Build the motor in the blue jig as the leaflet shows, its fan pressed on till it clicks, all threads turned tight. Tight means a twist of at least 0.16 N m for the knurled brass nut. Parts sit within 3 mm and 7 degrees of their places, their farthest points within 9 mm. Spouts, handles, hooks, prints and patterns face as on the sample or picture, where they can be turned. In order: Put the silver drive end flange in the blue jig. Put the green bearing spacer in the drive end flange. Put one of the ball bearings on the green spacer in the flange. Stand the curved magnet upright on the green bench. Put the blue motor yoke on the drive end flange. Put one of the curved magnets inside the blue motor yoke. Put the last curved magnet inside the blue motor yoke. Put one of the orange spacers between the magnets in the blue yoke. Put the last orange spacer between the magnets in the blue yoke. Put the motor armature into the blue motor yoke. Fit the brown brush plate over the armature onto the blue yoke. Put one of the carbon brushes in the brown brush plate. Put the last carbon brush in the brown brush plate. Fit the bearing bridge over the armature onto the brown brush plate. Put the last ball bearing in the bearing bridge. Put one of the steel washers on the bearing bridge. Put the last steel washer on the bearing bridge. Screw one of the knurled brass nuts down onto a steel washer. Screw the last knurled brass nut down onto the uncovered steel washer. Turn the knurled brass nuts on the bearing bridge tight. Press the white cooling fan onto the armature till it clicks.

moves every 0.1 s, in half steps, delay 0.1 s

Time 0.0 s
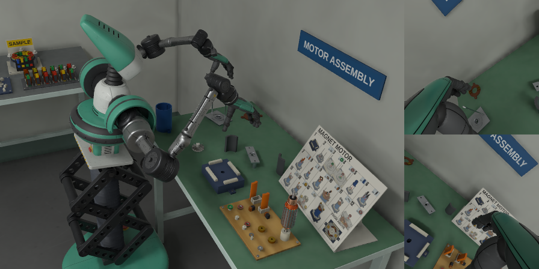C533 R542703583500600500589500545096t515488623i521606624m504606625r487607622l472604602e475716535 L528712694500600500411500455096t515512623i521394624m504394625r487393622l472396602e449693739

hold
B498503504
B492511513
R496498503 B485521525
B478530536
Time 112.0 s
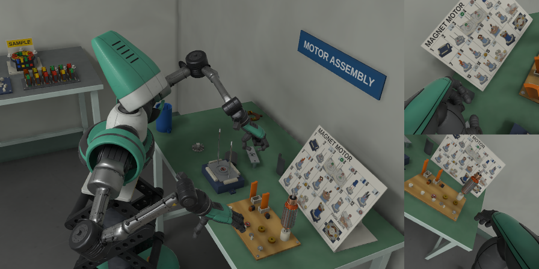C533 R521739484500600500594500535096t516477618i521616618m504617619r488617616l472613596e429737470 L564751610499600501400499506012t518472607i517434607m507456574r490460564l478460558e502692688

L514488499r500500502
Ll500501501
hold
hold
B500500503
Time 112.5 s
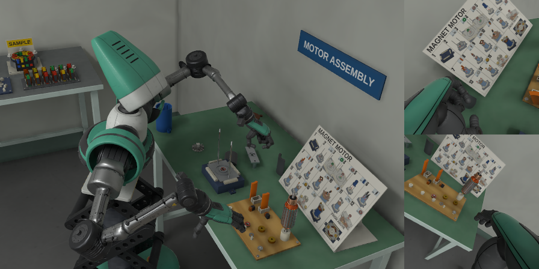C533 R521739484501600500594500535096t516477618i521616618m504617619r488617616l472613596e429737470 L567749610499600500400499508013t518472607i517434607m507456574r490460566l478461559e503692688

B499498511
B498497522
B497495534
B497493545
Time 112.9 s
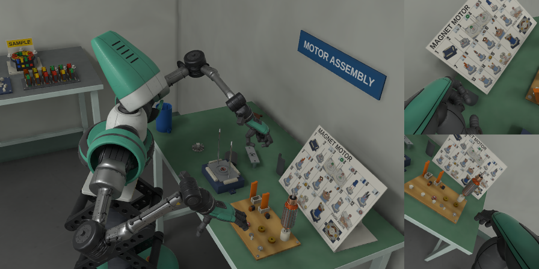C533 R525739487500600500593500538096t516477618i521616618m504617619r488617616l472613596e433737469 L566749614499600500400499505013t518472607i517434607m507456574r490460566l478461559e499692690

B496492555
B495491563
B495490569
B495489574
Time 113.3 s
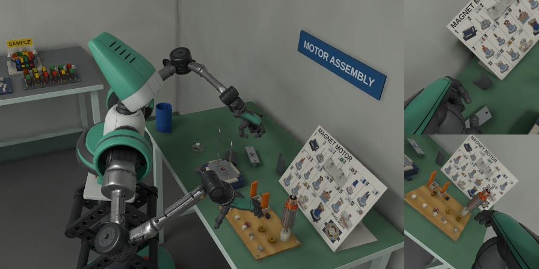C533 R539739500500600500585500552096t516477618i521616618m504617619r488617616l472613596e451737468 L559749632499600500401499489013t518472607i517434607m507456574r490460566l478461559e482692697

B494488578
B494488579
B494488578
B495489575
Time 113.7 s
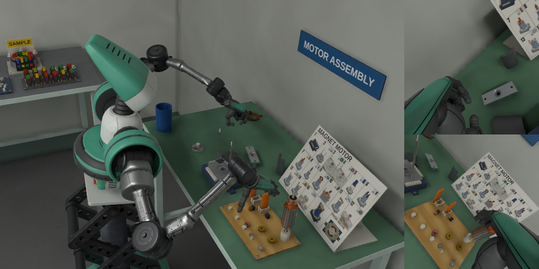C533 R555739523500600500571500570096t516477618i521616618m504617619r488617616l472613596e477737472 L545749656499600500406499466013t518472607i517434607m507456574r490460566l478461559e455692702

B495490571
B495491565
B496492557
B496493548
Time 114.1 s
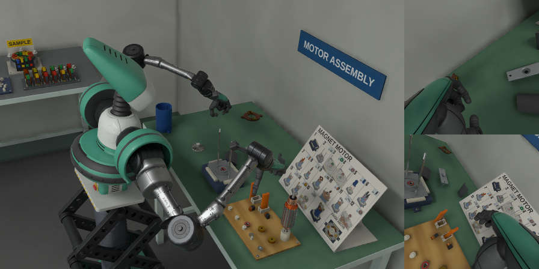C533 R565739547500600500555500584096t516477618i521616618m504617619r488617616l472613596e500737481 L527749675500600499415499447013t518472607i517434607m507456574r490460566l478461559e429692700

B497494537
B498496526
B499498513
hold
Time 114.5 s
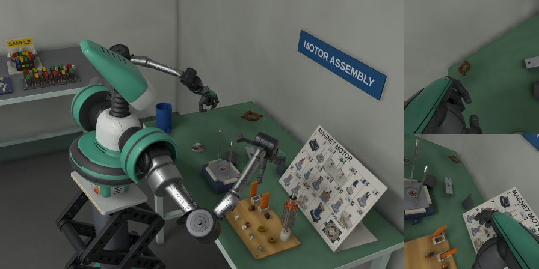C533 R569739561501600500545500590096t516477618i521616618m504617619r488617616l472613596e511737488 L515749684500600499422499438013t518472607i517434607m507456574r490460566l478461559e415692697

hold
hold
hold
L505504493500504500500t499503499i499497500
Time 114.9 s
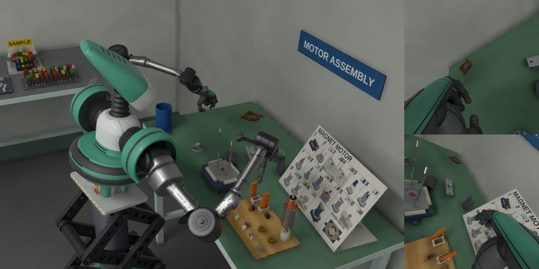C533 R569739562501600500544500590096t516477618i521616618m504617619r488617616l472613596e512737488 L515749684500600499422499437013t518472607i517434607m507456574r490460566l478461559e415692697

L513512483500510500500t499508500i499492500
L524524467500520500500t498512502i498487502
L534534455500526500500t497516510i498484510
L542540445500532500500t498512511i499491510
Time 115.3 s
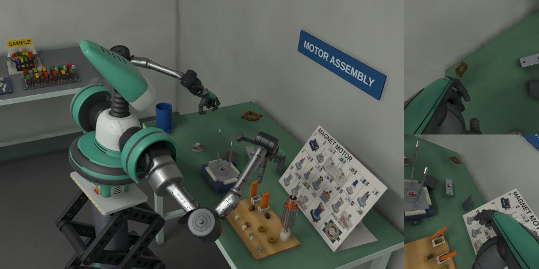C533 R569739562501600500544500590096t516477618i521616618m504617619r488617616l472613596e512737488 L518752680500600499418499443024t517480607i516426608m507456574r490460566l478461559e417693697

L545542440500534500500i500494507
L545544440500534498500
L543546441500536498500t500501501
L543544441500536498500
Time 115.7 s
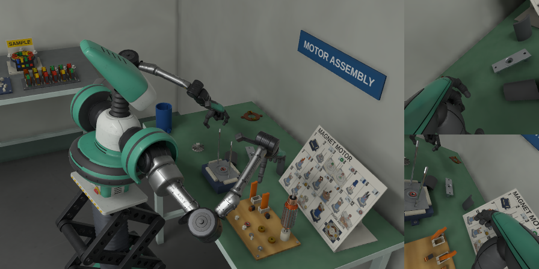C533 R569739562501600500544500590096t516477618i521616618m504617619r488617616l472613596e512737488 L527761668499600500406499465042t515492618i515414619m507456574r490460566l478461559e427698695

L543544439500534500500e549522480
L545544438500534500500e552522476
L545544440500534498500e550524474
L541546447500532498500e546530475
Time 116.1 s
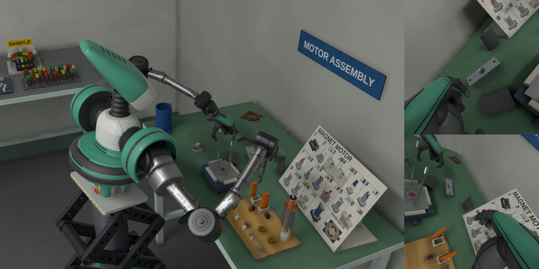C533 R569739562501600500544500590096t516477618i521616618m504617619r488617616l472613596e512737488 L536770655499600500400499491043t515493618i515414619m507456574r490460566l478461559e438703690

L534542455500528498500e537532479
L519536472498516498500
L506526491
L500514500500500500500
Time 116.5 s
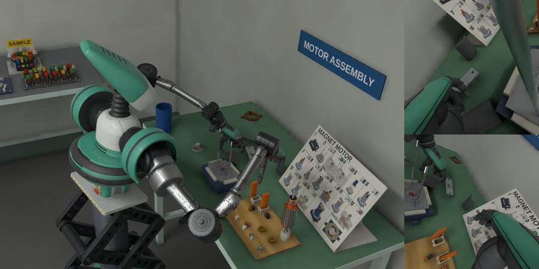C533 R569739562500600500544500590096t516477618i521616618m504617619r488617616l472613596e512737488 L543780645499600499401499510043t515493618i515414619m507456574r490460566l478461559e446709686

hold
hold
L499506496t500498497i500502497
L498512492t500495500i500505500r500500499
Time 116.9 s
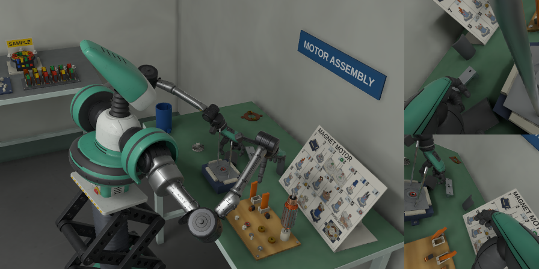C533 R569739562501600500544500590096t516477618i521616618m504617619r488617616l472613596e512737488 L543781645499600499401499510043t515493618i515414619m507456574r490460566l478461559e446710685

L498518488t500499498i500501498r499500500
L497518486r499500500
L498518490r500500501
L499516494502502500500r501500500
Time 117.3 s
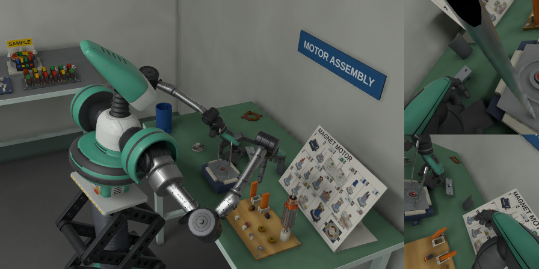C533 R569739562500600500544500590096t516477618i521616618m504617619r488617616l472613596e512737488 L543785643499600499401499510039t515490616i515416617m507456574r489460566l478461559e447711685

L498514498
L498512500
L500512500
L500512500
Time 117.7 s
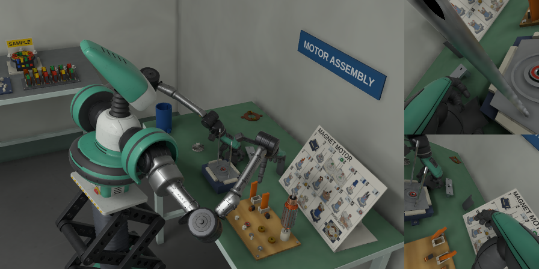C533 R569739562500600500544500590096t516477618i521616618m504617619r488617616l472613596e512737488 L543788642499600500401499511040t515491616i515416616m507456574r490460566l478461559e448713684

L500510500
L500506500
hold
hold
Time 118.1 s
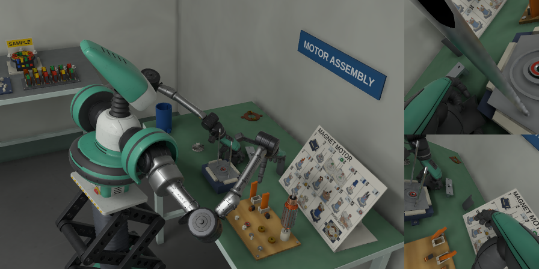C533 R569739562501600500544500590096t516477618i521616618m504617619r488617616l472613596e512737488 L543790642499600500401499511040t515491616i515416616m507456574r490460566l478461559e448714684

L500504500t501495493i500505493
L500506500
L500506500t501496493i501504493
L500504500t500497502i501504501
L500504500i500504502m500500499r500500499l501500499
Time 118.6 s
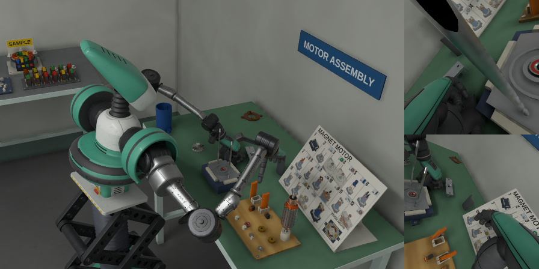C533 R569739562500600500544500590096t516477618i521616618m504617619r488617616l472613596e512737488 L543791642499600500401499511033t516486609i515420609m507456574r490460566l478461559e448715684

Lt500495499i501505498m500500498r500500498l501500498
hold
Lr500500498
Lt500494499i500506498m500500499
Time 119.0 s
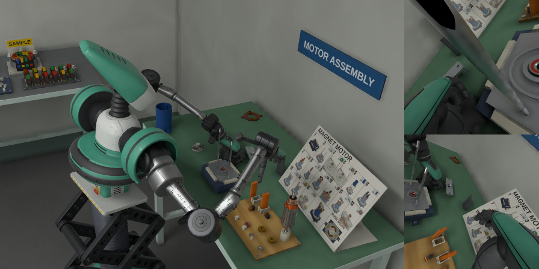C533 R569739562501600500544500590096t516477618i521616618m504617619r488617616l472613596e512737488 L543792642499600500401499511032t516486609i516421609m507456572r490460564l479461558e449715684

hold
Lt500493499i501507498m500500498r499499499l500499499
hold
Lt500492499i501509498r500499499
hold
Lt500490499i501510498m500500499r500500499l500500499
L500500500498500498500
L500498500t501489499i502511497m500500499r500500499
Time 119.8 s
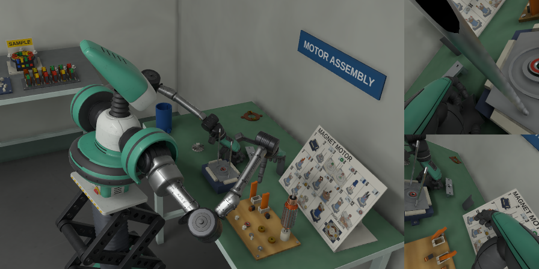C533 R569739562501600500544500590096t516477618i521616618m504617619r488617616l472613596e512737488 L543792642499600500401499511032t515485608i516421609m507456570r490459562l479460556e449715684

L500498502496500499500
L500496502494500501500t501488498i502512496m500500499r500500499l500500499
L500494502494500501500
L500494502492500500500t501486497i502514495m500500499r500499499
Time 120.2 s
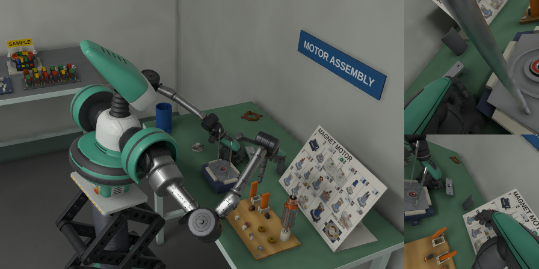C533 R569739562500600500544500590096t516477618i521616618m504617619r488617616l472613596e512737488 L543791642499600497401499511032t516485609i516421609m507456569r490459561l478460555e448715684

L501492504490500500500
L499490506486500501500
L500488508484500501500t501484497i502516495m500500499r500500499l501500499
L500490508484500501500
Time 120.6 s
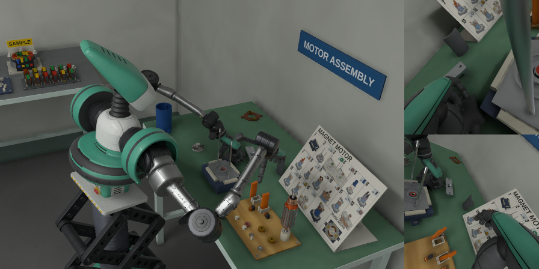C533 R569739562500600500544500590096t516477618i521616618m504617619r488617616l472613596e512737488 L543790642498599489401500511032t516485609i516421609m507456568r490458560l478460555e446717686

L499490506488500500500t501483496i503517494
L501492504490500500500
L500494502t501482495i503518493m500500499r499500499l500499499
hold
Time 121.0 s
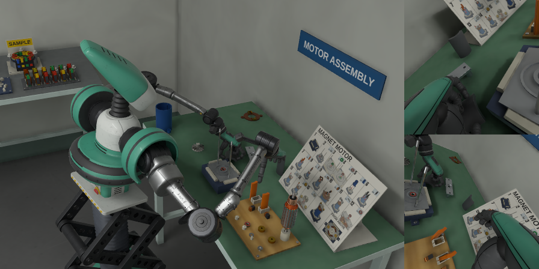C533 R569739562500600500544500590096t516477618i521616618m504617619r488617616l472613596e512737488 L543788643498598480401500511031t516485609i516421609m507456567r490459559l479460554e444719687

Lt501480495i503519493r500499499
hold
L498498500500498500500t501479494i503521492m500500499
L499498504498496500500
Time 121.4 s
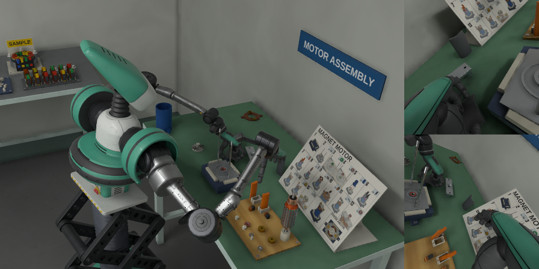C533 R569739562500600500544500590096t516477618i521616618m504617619r488617616l472613596e512737488 L543788643498598479401500511031t516484609i516421609m507456566r490458558l478459553e444719688

L498496509496492501500
L497492515494486499500t501477493i504522491m500499499r500500499l500500499
L494490522489480498500
L493488528485474499500t501476492i504524490
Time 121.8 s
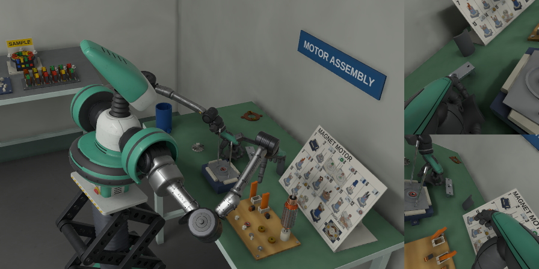C533 R569739562500600500544500590096t516477618i521616618m504617619r488617616l472613596e512737488 L543787645499597476400500505031t516484609i516421609m507456565r490458558l478459553e443719689

L492486532484470499500
L494486534485466497500t501475492m500500499r499499499
L494486530485466495500i505525489l500499499
L497486527486466492500t502474491i505526489
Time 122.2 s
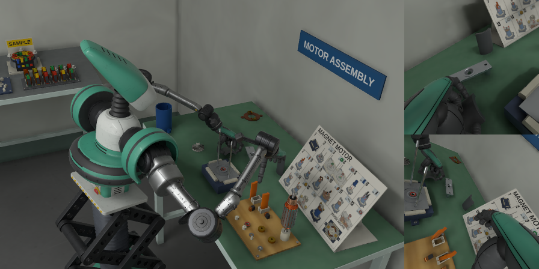C533 R569739562500600500544500590096t516477618i521616618m504617619r488617616l472613596e512737488 L542785651506594466401500483031t516484609i516421609m507455564r490458557l478459552e437718692

L499488525488466490500
L500490522490466490500
L500490520490466490500
L500490520489464488500
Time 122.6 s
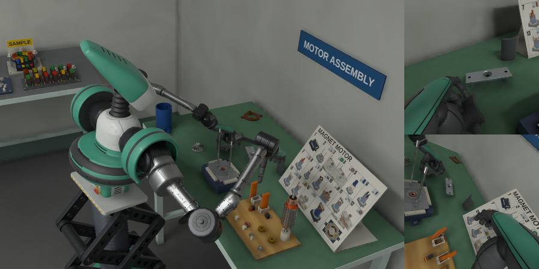C533 R569739562500600500544500590096t516477618i521616618m504617619r488617616l472613596e512737488 L542783657522589461409504459031t516484609i517421609m507455564r489457557l478458551e432719695

L501492518489464488500
L503492516491466487500
L503492516491466487500
L503492516491466487500
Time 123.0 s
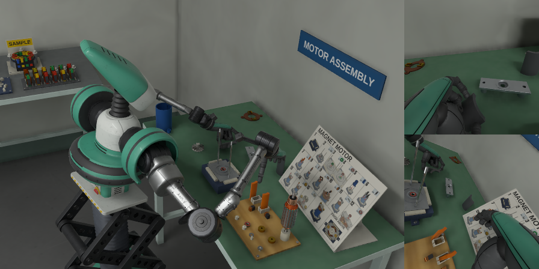C533 R569739562500600500544500590096t516477618i521616618m504617619r488617616l472613596e512737488 L543781661539584462423507436031t516484609i517421609m507455564r489457557l478458551e428726696

L503492516491466487500
L503492516491464487500e505522493
L503494514491464487500
L502492512493466487500
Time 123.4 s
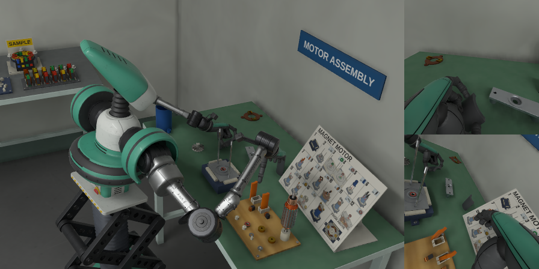C533 R569739562500600500544500590096t516477618i521616618m504617619r488617616l472613596e512737488 L545780665556577469443508418031t516484609i517421609m507455564r489457557l478458551e428732696

L502494512491466487500e518502490
L505492513491466487500e531464494
L505492513493466487500e539444492
L500494512493468485500e540444488
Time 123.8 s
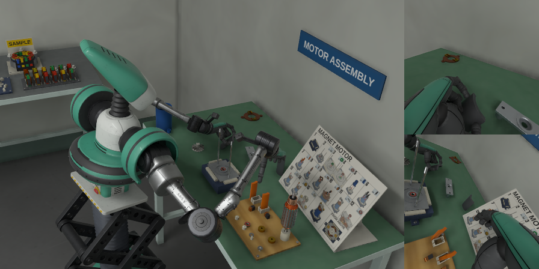C533 R569739562501600500544500590096t516477618i521616618m504617619r488617616l472613596e512737488 L546778668570569480467507406031t516484609i517421609m507455564r489457557l478458551e431731694

L500492512493468483500e538450484
L496492511494470479500e541454480
L494494509495470476500e539456478
L491494506495474474500e541458472
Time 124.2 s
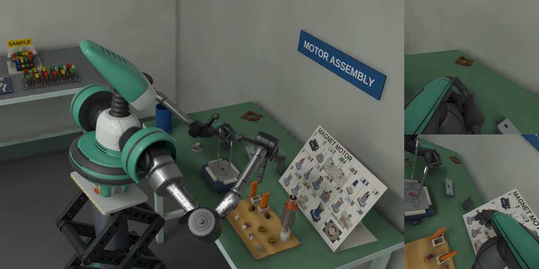C533 R569739562500600500544500590096t516477618i521616618m504617619r488617616l472613596e512737488 L547777671581558495490505401031t516484609i517421609m507455564r489457557l478458551e440720691

L489494504497476472500e539462470
L486494503498478470500e542466463
L484498501500480469500e541474461
L484496499504484467500e539478460
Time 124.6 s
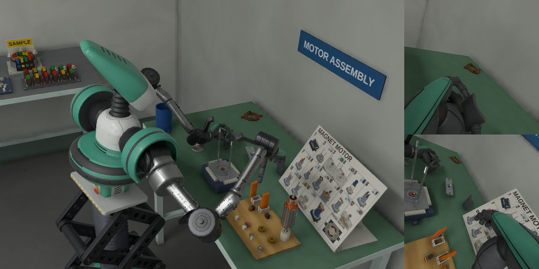C533 R569739562500600500544500590096t516477618i521616618m504617619r488617616l472613596e512737488 L545775673591540509509502400031t516484609i517421609m507455564r489457557l478458551e448713684

L481500498504486467500e537490460
L483496497504488469500e530498466
L485496497503490475500e525504471
L489498498503494483500e517504480
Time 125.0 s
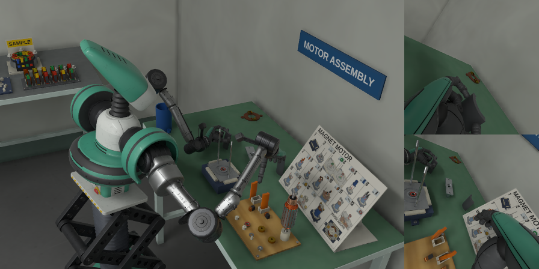C533 R569739562500600500544500590096t516477618i521616618m504617619r488617616l472613596e512737488 L542774673597517520520501402031t516484609i517421609m507455564r489457557l478458551e456710676

L494500499502496489500e508506490
L496500501
hold
hold
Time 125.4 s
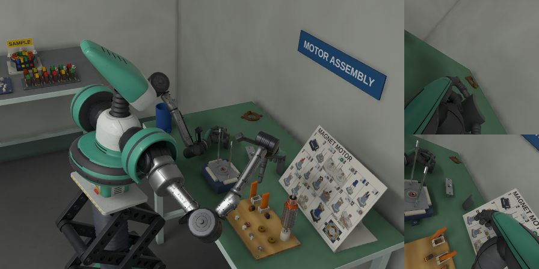C533 R569739562500600500544500590096t516477618i521616618m504617619r488617616l472613596e512737488 L540774673597508523523500403031t516484609i517421609m507455564r489457557l478458551e458711673

Lt503473491m500500499r500500499
L500498498498500500500
L500500498
L498502500
L498504500500500498500
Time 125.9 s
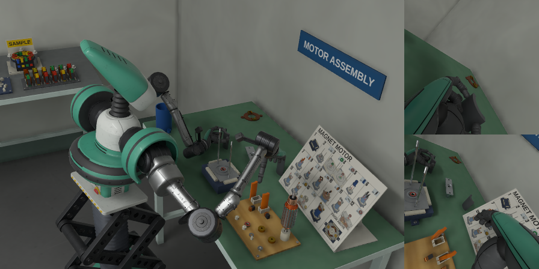C533 R569739562500600500544500590096t516477618i521616618m504617619r488617616l472613596e512737488 L540774673597508523523499403031t516484609i517421609m507455563r490457556l478458551e458711673

L498506500e505502493
L498504500500500498500e505500493
L498502500500500498500e502500498
Le502504500
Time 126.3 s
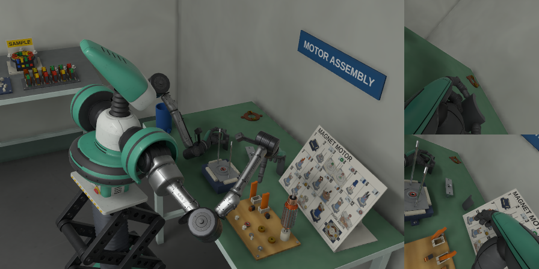C533 R569739562501600500544500590096t516477618i521616618m504617619r488617616l472613596e512737488 L540775673597507523523499403031t516484609i517421609m507455563r490457556l478458551e459712672

hold
L500500500498500500500
hold
Lt503479494i502520493
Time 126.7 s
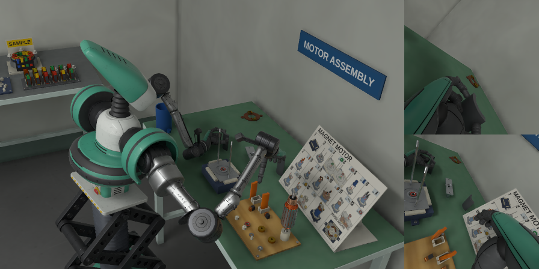C533 R569739562500600500544500590096t516477618i521616618m504617619r488617616l472613596e512737488 L540775673597506523523498403031t516484609i517421609m507455563r490457556l478458551e459712672

Lt501493498i500507498
Lt500500501i500500501
Lt499500502i500499503
Lt499501504i500498504
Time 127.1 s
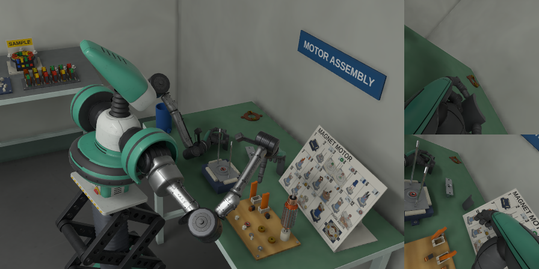C533 R569739562501600500544500590096t516477618i521616618m504617619r488617616l472613596e512737488 L540775673597507523523498403033t517485609i517421609m507455563r490457556l478458551e459712672

Lt499501504i500497504
Lt499504508i500494509m500501502r500501501l500501501
Lt500508511i499492512m500501506r500500503l500500503
Lt502508509i499494509m500502507r500501504l500501504
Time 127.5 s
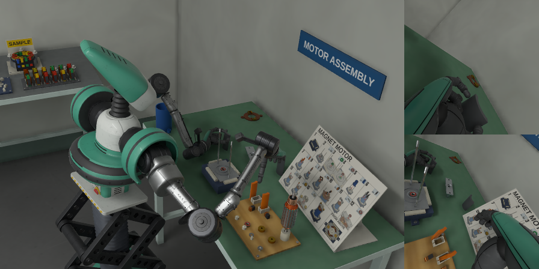C533 R569739562500600500544500590096t516477618i521616618m504617619r488617616l472613596e512737488 L540775673597507523523498403037t515488615i517416616m507455563r490457556l478458551e459712672

Lt501505504i499498504m500501507r500502507l501503504
Lt500501501m499500506l501502505
Lt499501500r500501505
Lt499501500r500500502
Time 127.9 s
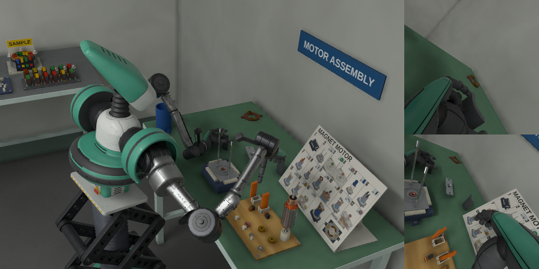C533 R569739562500600500544500590096t516477618i521616618m504617619r488617616l472613596e512737488 L540775673597507523523498403047t516495624i516410625m506457572r490460563l478461557e459712672

L498498500r500500501l501500501
L496500499r500500501
L494500499
L494500499l500500501
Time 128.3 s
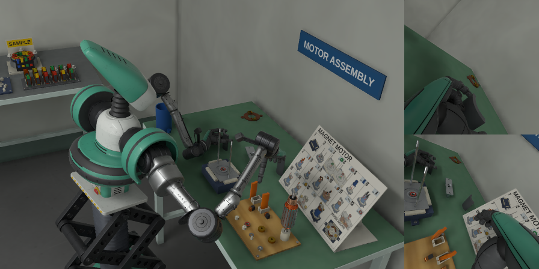C533 R569739562500600500544500590096t516477618i521616618m504617619r488617616l472613596e512737488 L539775673597507523523498403048t515496624i515410625m506457574r490460566l479461559e459712672

L494498499
L493498497
L496500499
L498500500
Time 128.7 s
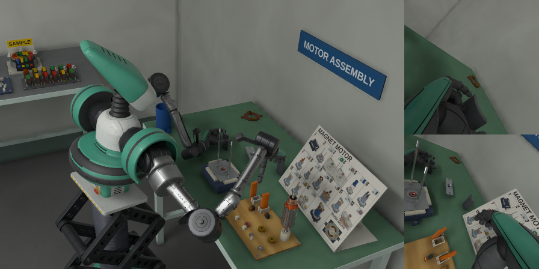C533 R569739562500600500544500590096t516477618i521616618m504617619r488617616l472613596e512737488 L538775673597507523523498403048t515496624i515410625m506457574r490460566l479461560e458712673

hold
hold
L496486499501500504500
L493470497500500510500
L489454498497500515500
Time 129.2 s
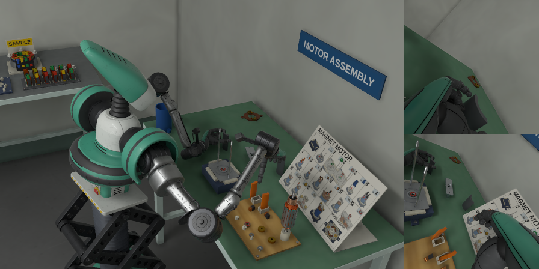C533 R569739562500600500544500590096t516477618i521616618m504617619r488617616l472613596e512737488 L537775673597508523523499403048t515496624i515410625m506457574r490460566l478461560e458711673

L487444498496502519500
L484436503497506525500e455434529
Re500496500 L483432509498512531500e434432539
L484432513496516533500
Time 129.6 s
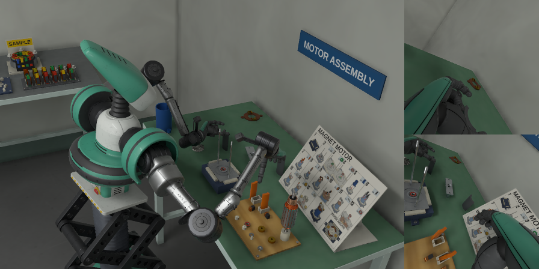C533 R569739562500600500544500590096t516477618i521616618m504617619r488617616l472613596e512737488 L535764673595522521522500402048t515496624i515410625m506457574r490460566l478461560e451698678

L483436516496520533500
L477440519498522533500
L472448522500522533500
L464460525504522532500e407466526
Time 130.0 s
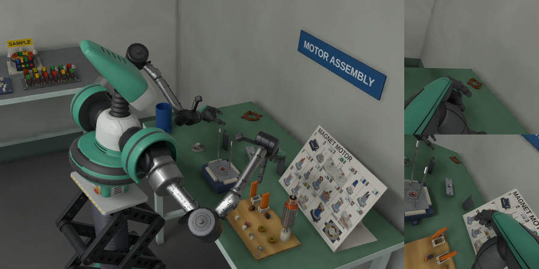C533 R569739562500600500544500590096t516477618i521616618m504617619r488617616l472613596e512737488 L530751676589545508508502400048t515496624i515410625m506457574r490460566l478461560e434683684

L457468529506522531500e403496537
L449478532510522529500e398516542
L444484535512524528500e401526536
L443488533514524528500e402530529
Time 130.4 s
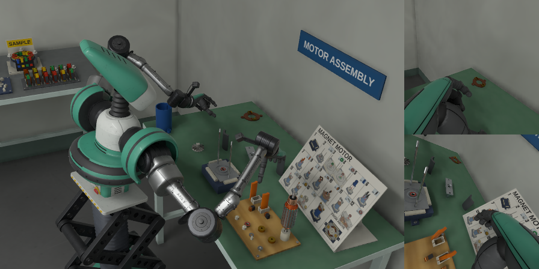C533 R569739562500600500544500590096t516477618i521616618m504617619r488617616l472613596e512737488 L521745681577564496490506401048t515496624i515410625m506457574r490460566l479461560e414680691

L443488533514524528500e407536522
L443490533514524528500e412544517
L443488533514526528500e417548512
L443488533514526528500e426548506
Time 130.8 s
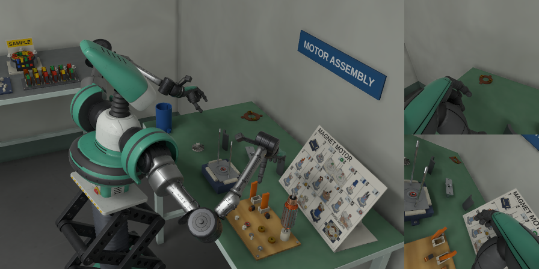C533 R569739562500600500544500590096t516477618i521616618m504617619r488617616l472613596e512737488 L508743688561579491471512405048t515496624i515410625m506457574r490460566l479461560e394688697

L441490532514524528500e435550502
L441492532514524530500e445544499
L443490533514526530500
L445488533514526530500
